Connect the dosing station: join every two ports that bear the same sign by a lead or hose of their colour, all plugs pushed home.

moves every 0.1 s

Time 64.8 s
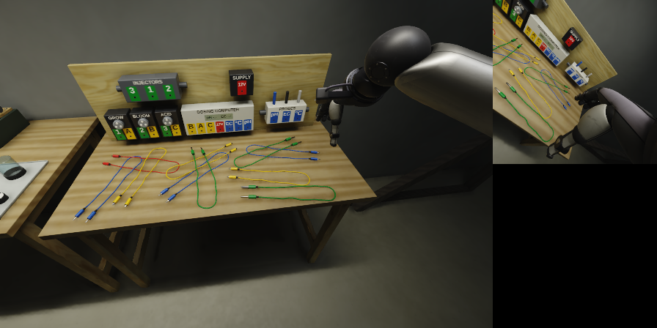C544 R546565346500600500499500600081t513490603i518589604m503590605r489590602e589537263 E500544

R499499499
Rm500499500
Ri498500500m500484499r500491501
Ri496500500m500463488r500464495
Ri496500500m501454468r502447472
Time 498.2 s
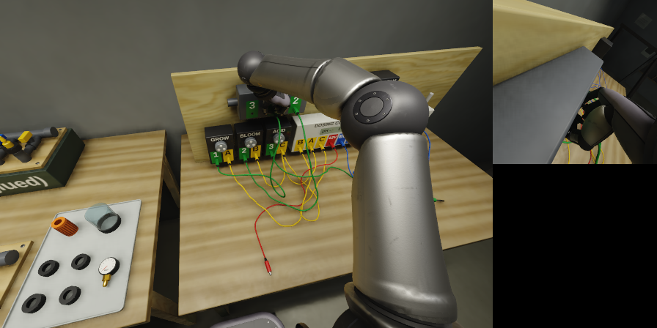C548 R520590384487596526597507523008t510527590i514558592m505537553r491536547e542537302 E488548

R509482459512501503500t503495501i500499500m500500505r500500505
R512487443518502504500m500500505r500499505
R513491434522502505500t502499500m500500504
R511495435522501506500m500499503r500499503
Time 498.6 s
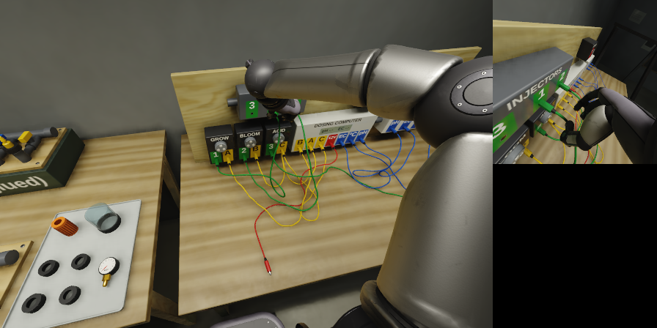C548 R524585369484588544597506523013t513522591i514558592m505537560r492534554e556526289 E488548

R509497444519501505500
R505498464512500503500m500500501
R502499482m500500501
hold
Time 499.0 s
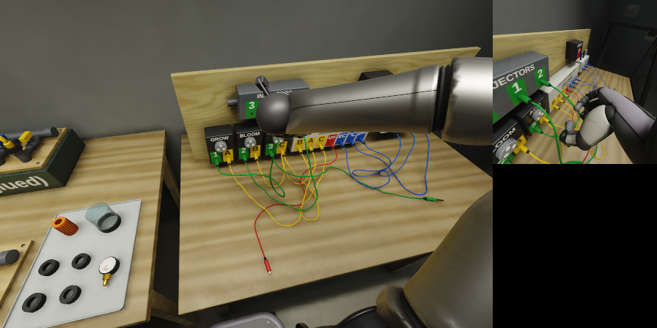C548 R527583355480578559597507524013t514522590i514558592m505537562r492534555e566522279 E488548

hold
hold
hold
B500496500
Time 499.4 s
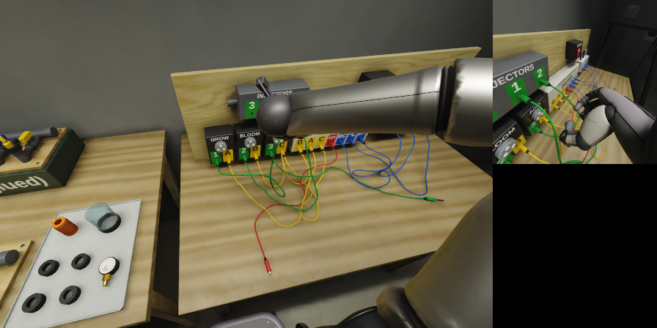C548 R527583355480578559597507524013t514522590i514558592m505536562r492534555e566522278 E488548

B500486500
B500472500
B500458501
B500447501
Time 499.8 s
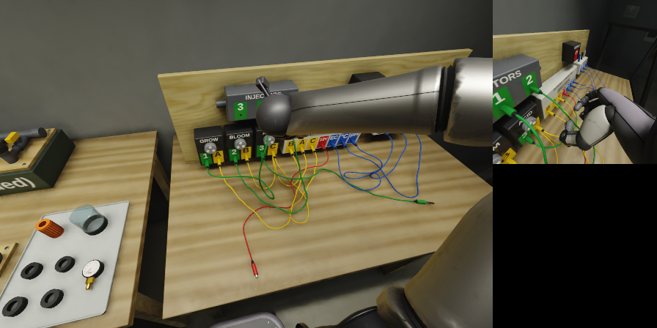C548 R527583355480578559597507524013t514522590i514558592m505536562r492534555e564522278 E488548

B500440501
B500438500
B500439501
B500445501
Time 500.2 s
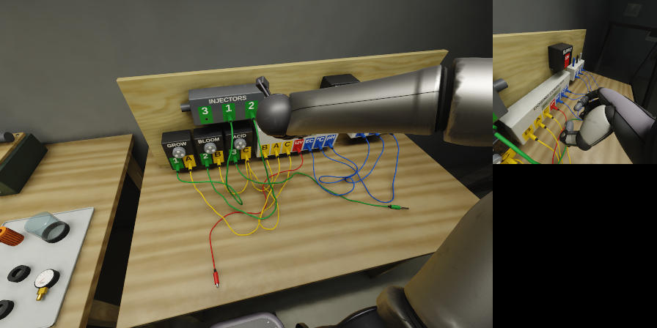C548 R527584355480578559597507524013t514522590i514558592m505536562r492534555e562522278 E488548

B500454501
B500466500
B500481500
hold
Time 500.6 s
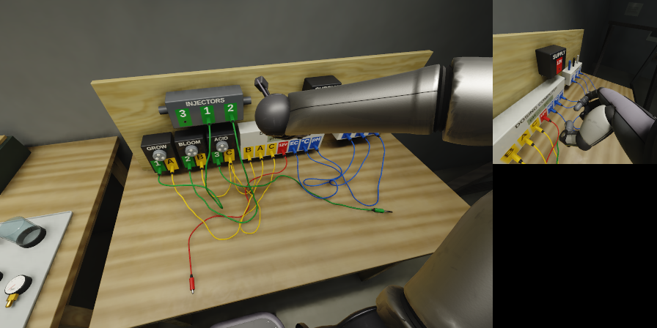C548 R526584354480578559597507524013t514522590i514558592m505536562r492534555e564522278 E488548

hold
hold
hold
hold
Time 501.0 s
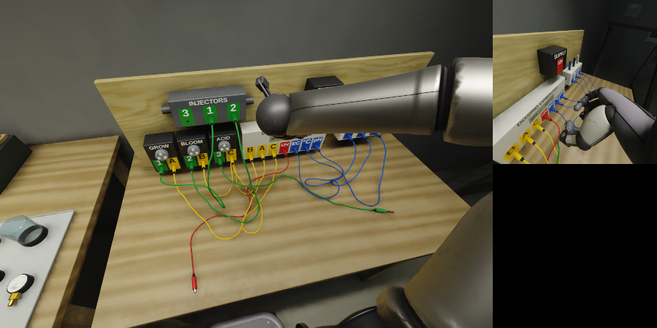C548 R527584355480578559597507524013t514522590i514558592m505536562r492534555e566522278 E488548

hold
hold
hold
R508506496502507500500t500499500i500501499
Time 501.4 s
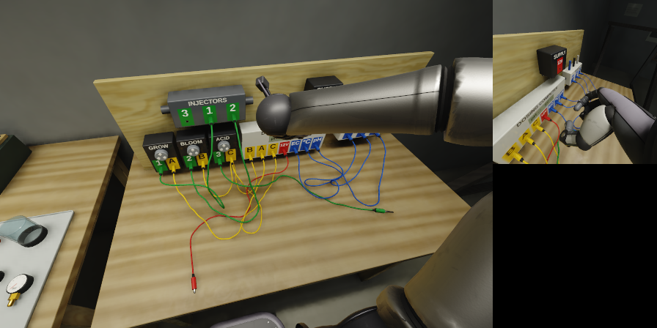C548 R527583355480578559597507523013t514522590i514558592m505536562r492534555e566522278 E488548

R518514493504516500500
R529523488506526500500
R536528486507532499500
R540531485507536498500
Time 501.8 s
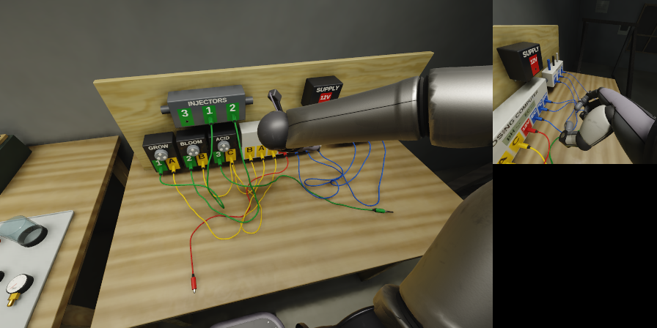C548 R537591351499574567600506495014t514521590i514559591m505536562r492534555e563522280 E488548

R543533485506538497500
R544533485505539497500
R544533485504539497500
R544533485502539497500
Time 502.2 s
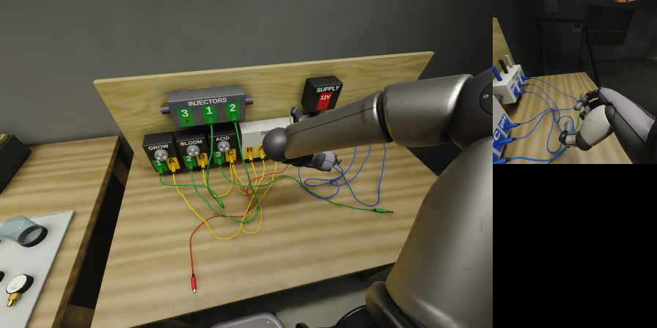C548 R554602346531570564588505452014t514521590i514559591m505536562r492534555e559526287 E488548

R545533486500539497500
R545533486499539499500
R546533487498538500500
R546532487497538502500
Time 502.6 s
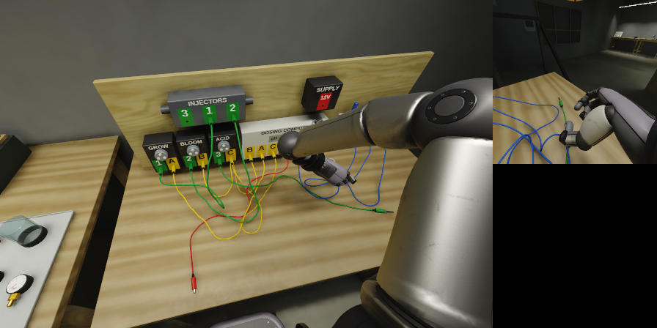C548 R570614341557570543558503418014t514521590i514559591m505536562r492534555e560534295 E488548

R546532487497538503500
R547532488497538504500
R547532488497538506500
R547533488497535507500
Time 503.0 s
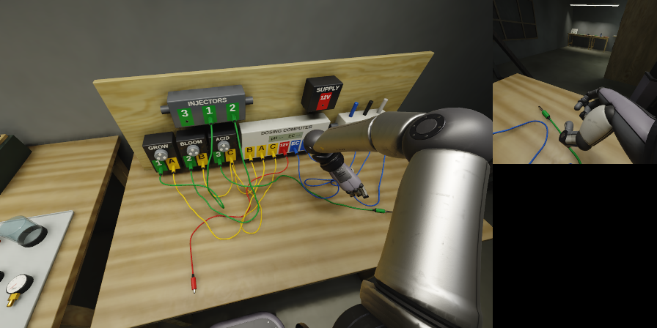C548 R586625337565575512516501401014t514521590i514559591m505536562r492534555e566546300 E488548

R544534489498531507500
R536535491499522505500
R526533494500512503500
R514523497
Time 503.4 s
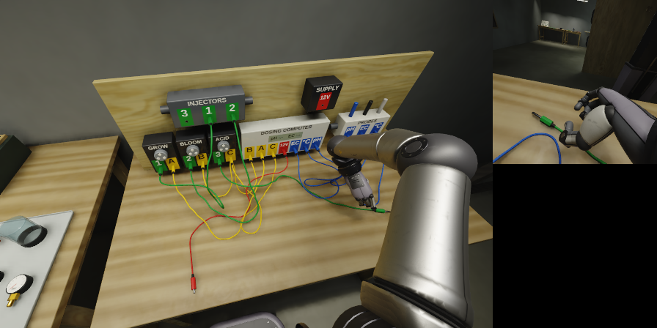C548 R598637333562579495492500400014t514521590i514559591m505536562r492534555e572558302 E488548

R506511498
hold
hold
R499499500500500500500
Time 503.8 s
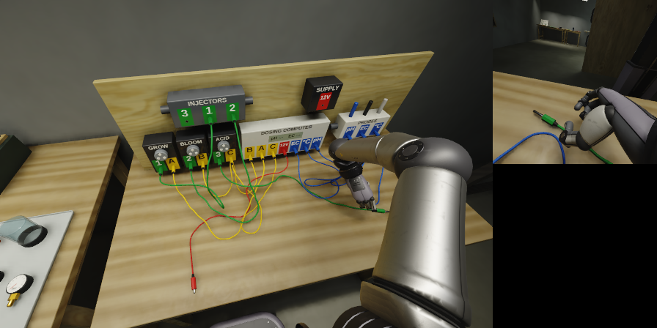C548 R599639333561579495492500400014t514521590i514559591m505536562r492534555e572560302 E488548

R499499500
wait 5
R498498499
hold
hold
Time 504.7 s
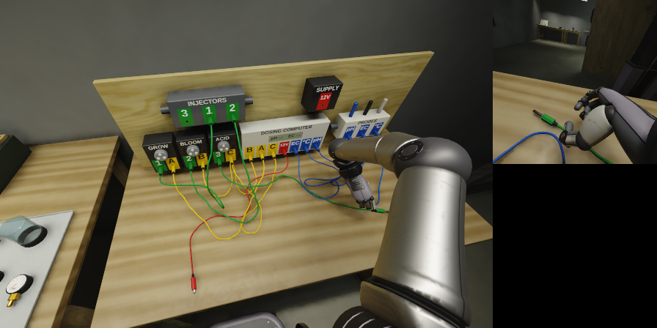C548 R599639333561579495491500400014t514521590i514559591m505536562r492534555e572560302 E488548

hold
hold
R510507496500502500500
R520514492500503500500
R526519490500504500500
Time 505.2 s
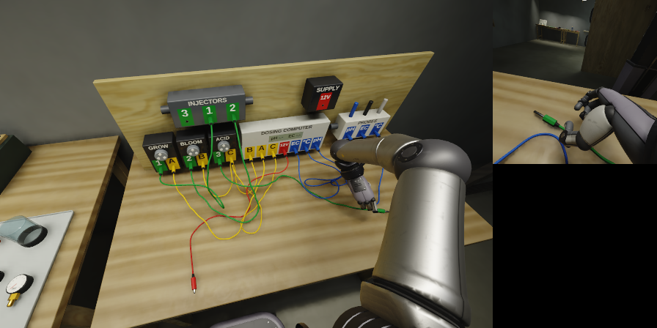C548 R602641332561579493490500401014t514521590i514559591m505536562r492534555e573562302 E488548

R525520490500503500500
R518519493501502500500
R511518496
R506516498
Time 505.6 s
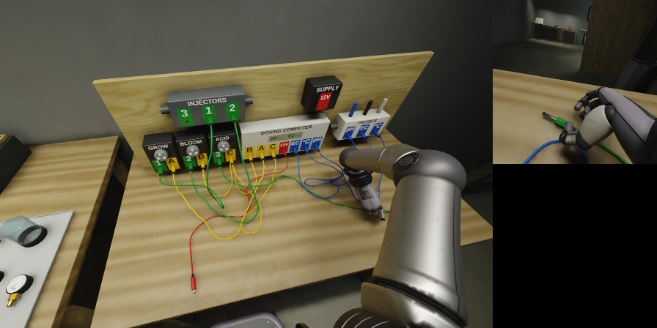C548 R608648330561579492487500401014t514521590i514559591m505536562r492534555e575567302 E488548

R502514499
R500509499
hold
hold
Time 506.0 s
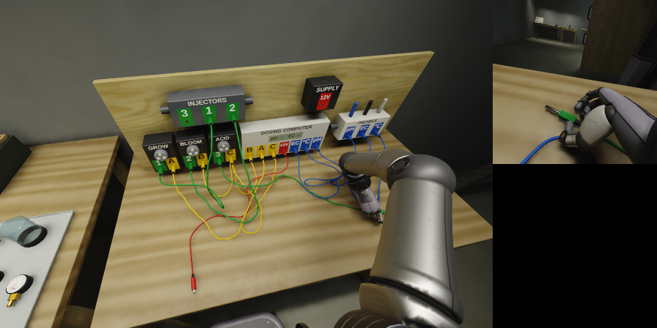C548 R609652330561579492487500401014t514521590i514559591m505536562r492534555e574570303 E488548

Rt500504500i500496500
Rt500505500
Ri500496500
Ri500496500
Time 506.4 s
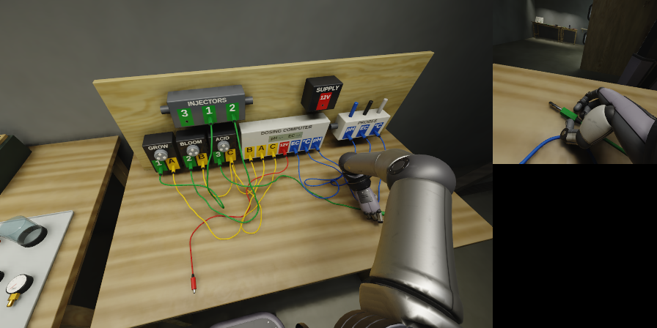C548 R609652330561579492487500401008t514525591i514555591m505536562r492534555e574570303 E488548

Ri500496500
Rt500501500i500495500
Rt500502500i500495500
Rt500501500i500495500
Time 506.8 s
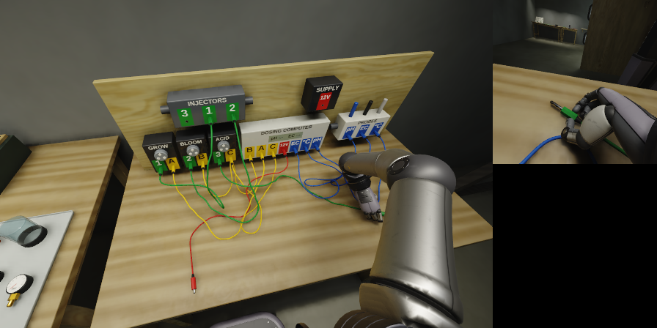C548 R609652330561579492487500401005t514526591i515550592m505536562r492534555e574570303 E488548

Rt500501499i500498499
Rt501506497i501494497m500500498r500500498
Rt501510495i502491495m500500497
Rt501510496i502491495r500500498
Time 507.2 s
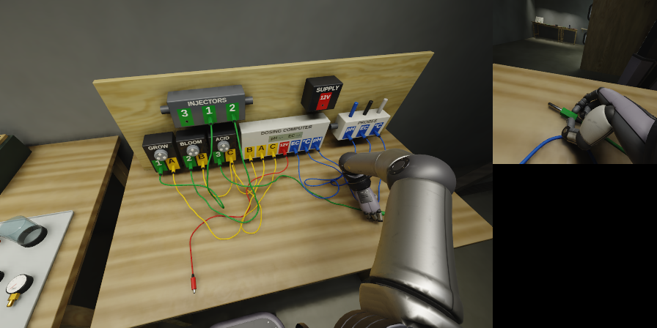C548 R609652330561579492487500401003t514527590i515549592m505536561r492534554e574570303 E488548

Ri502491495m500500497r500500498
Rr500500498
Ri501490495m500500497r500500498
R500497499r500500498
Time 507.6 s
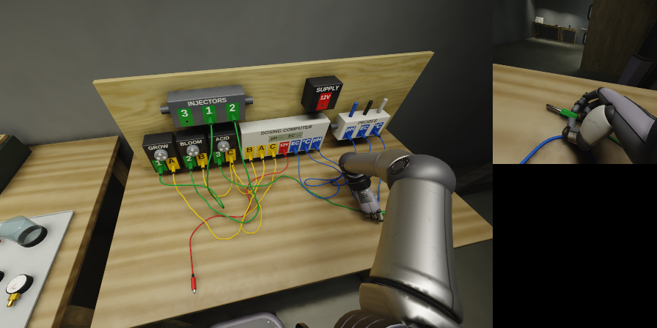C548 R609652330561579492487500401003t514528590i516549592m505536557r492534552e574570303 E488548

R500495499
R500493499m500500498r500500498
R499493499t501507497i501493496m500500498r500501498
Rt501504498i501496497m500500498r500501498
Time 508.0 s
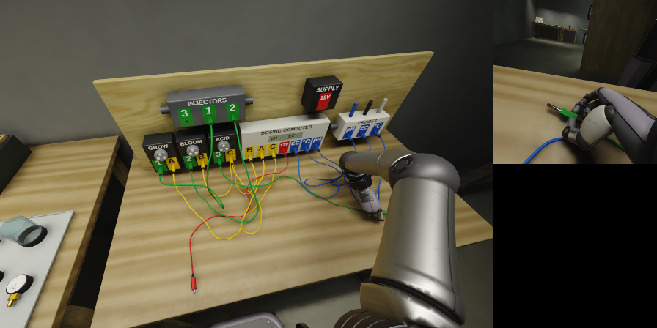C548 R609650330561579492487500401003t514527590i515549592m505536555r492534549e575569302 E488548

Rm500501498
R499498499r500501499
hold
hold
Ri501495498
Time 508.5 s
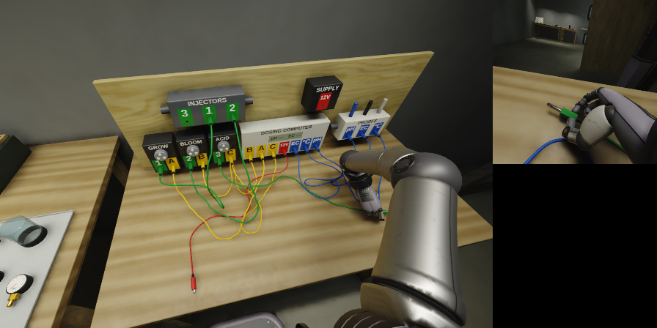C548 R609649330561579492487500401003t514527590i515549592m505537553r492536548e575568302 E488548

R499493499t501508497i501492496m500500501
R498484499t502513494i502487493
R491479495t502514493i503486491
R479482488t502513494i502487492m500500499r500500499
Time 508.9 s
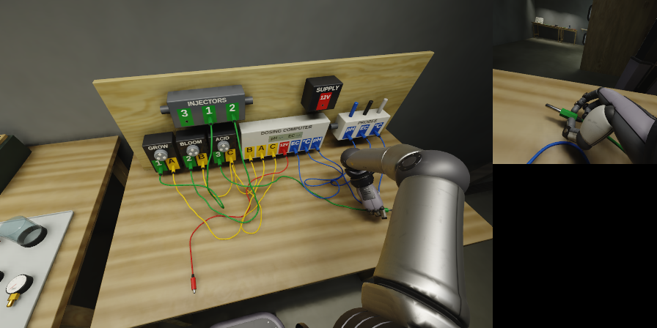C548 R608646329561579492487500401003t514528590i516549592m505537554r492536548e576565301 E488548

R466490480t502512495i501488493
R458496475
R454495473499501499500
R455489473499501497500t503513493i501487491
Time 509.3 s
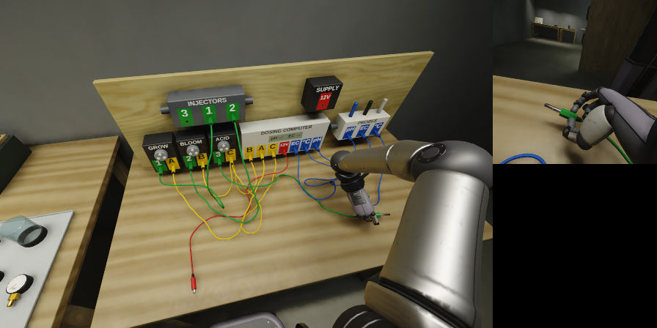C548 R596643322561579492487500401003t513528591i517549592m505537553r492536547e577558299 E488548

R462476478499501494500t503516491i501485489
R473462485499500491500t504518490i503483488
R484453491498500489500t504520488i504481486
R492451496498500489500t504522486i505479484
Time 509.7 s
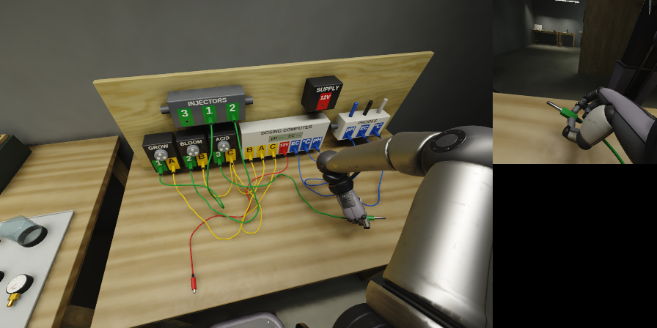C548 R586633316568573492487501401002t514528590i515548592m505537553r492536547e575549297 E488548

R497461498498501491500t504524484i505478482
R499476499t504522485i505479483
Rt503518489i504482487m500501499r500501499
R499497500500500499500t502514492i503486490
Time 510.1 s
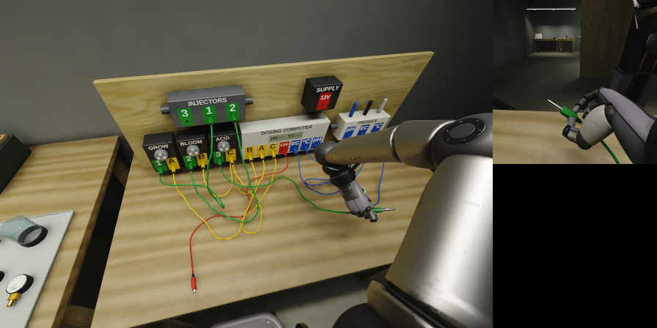C548 R586623316573567490486500401002t514528590i515549592m505538552r491536546e573544295 E488548

R499499500t502511494i503488493
hold
Rr500500501
B500506500
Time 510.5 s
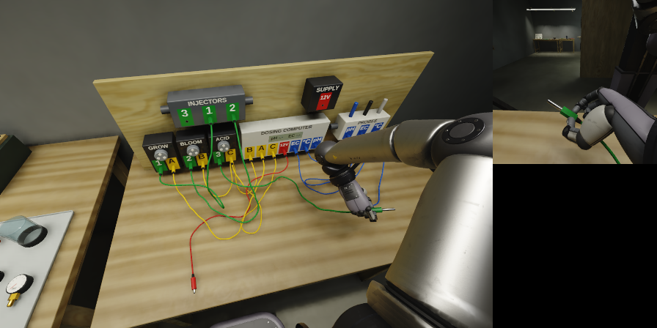C548 R586623316574567490486500401003t514528590i515548592m505538552r491537546e573544295 E488548

B500518499
B501534498
B501547498
B501556498
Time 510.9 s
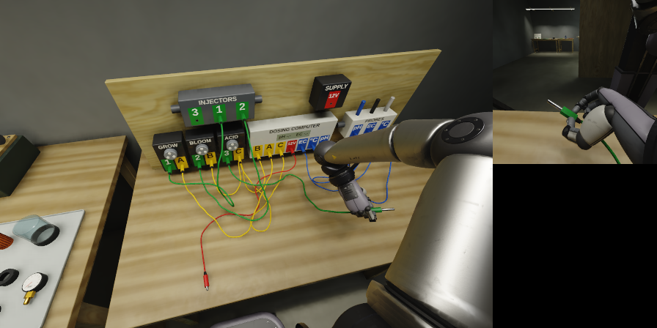C548 R585623316574567490487500401003t514528590i515548592m505538552r491537547e572544295 E488548

B501559498
B502557498
B501548498
B501535498
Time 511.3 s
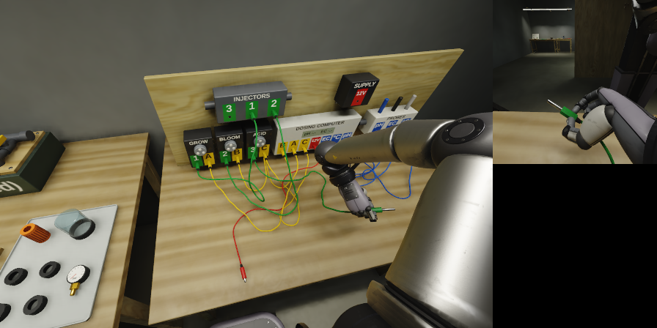C548 R586622316574567490486500401003t514528590i515548592m505538552r491537547e574544295 E488548

B500519499
hold
hold
hold
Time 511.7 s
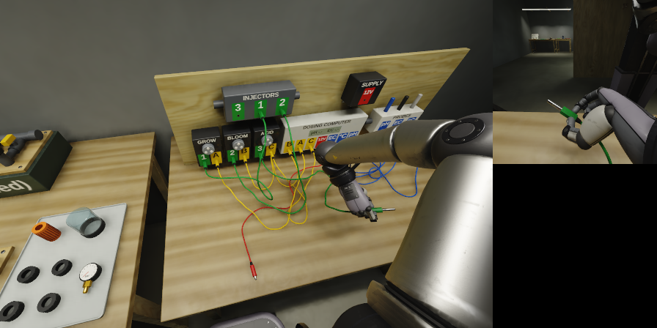C548 R586623316574567490486500401003t514528590i515548592m505538552r491537547e573544295 E488548

hold
hold
hold
hold
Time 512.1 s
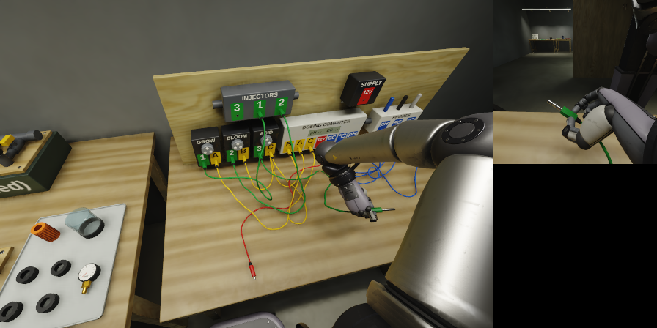C548 R586623316574567490486500401003t514528590i515548592m505538552r491537547e573544295 E488548

hold
hold
hold
hold
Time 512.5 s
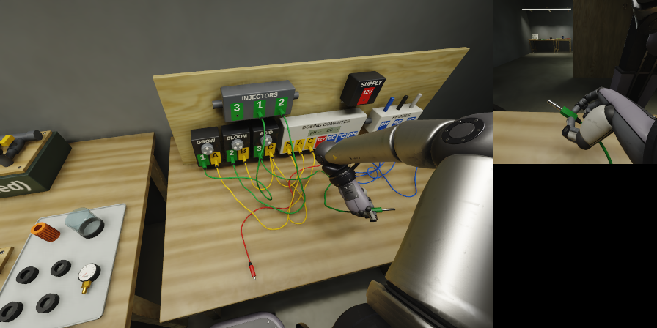C548 R586623316574567490486500401003t514528590i515548592m505538552r491537547e573544295 E488548

R489492502501492500500t501512494i503488492m500500501
R477485504503483500500
R464476507504474500500
R457472508505470501500
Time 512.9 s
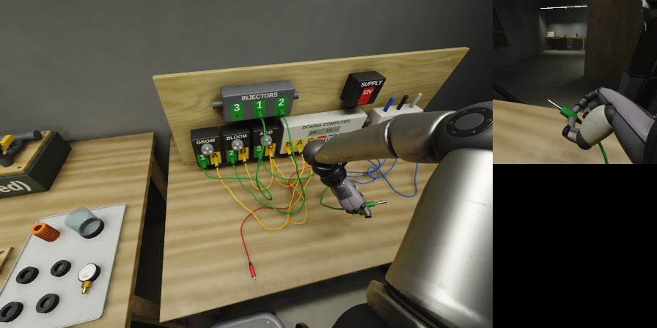C548 R578618318574567507506503400003t514528590i515548592m505538553r491537547e570540294 E488548

R453469510505467501500
R452469512504466501500t501513493i503487491
R451468513504466501500
R450468514503466501500
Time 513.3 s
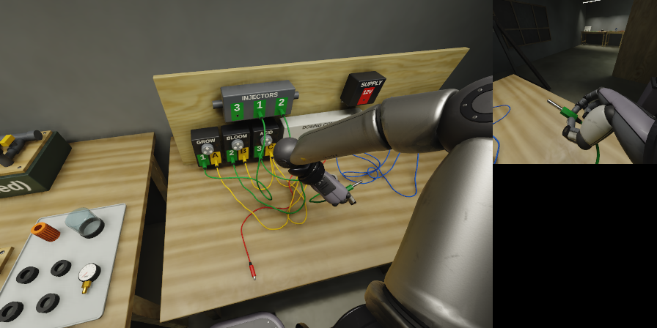C548 R562607324564567538544509411003t514528590i515548592m505538553r491537547e562530291 E488548

R449469514502466502500t501512494i503487492
R448470514501466502500i503487491
R448471515501465501500t501511494i503488492
R447472515500465501500
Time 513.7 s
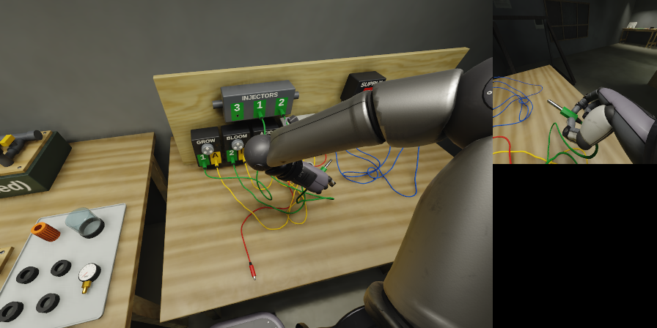C548 R544597330542567561576511436003t514528590i515548592m505538553r491537547e556524287 E488548

R447474515500465501500
R447475514499466501500
R448478513498466500500
R448481512496466500500
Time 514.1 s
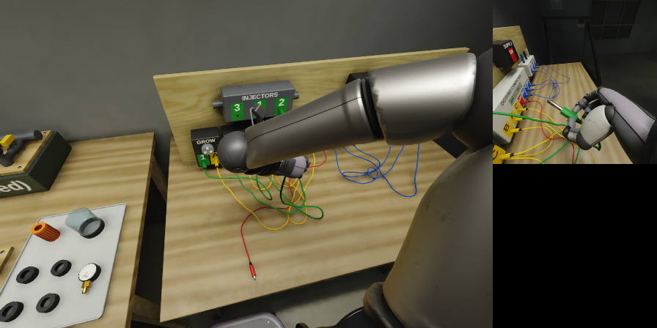C548 R525590335515569571595511470003t514528590i515548592m505538553r491537547e552520283 E488548

R449484510495466499500
R449486510495466498500
R451491514494467498500
R454495520492470497500
